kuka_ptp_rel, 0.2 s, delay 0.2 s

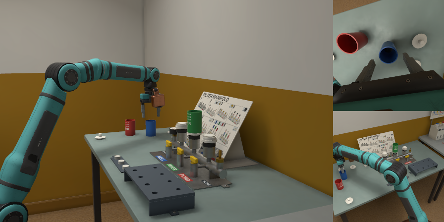R joints -37 25 72 0 83 119, 738 504 113, 0 0 -100, 99 13 0, 78. Camera 380 -1315 439, 24 96 -16, 97 -24 0

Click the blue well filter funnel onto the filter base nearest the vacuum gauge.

PTP_REL {A1 0.00, A2 0.16, A3 2.04, A4 0.00, A5 -2.20, A6 0.00}
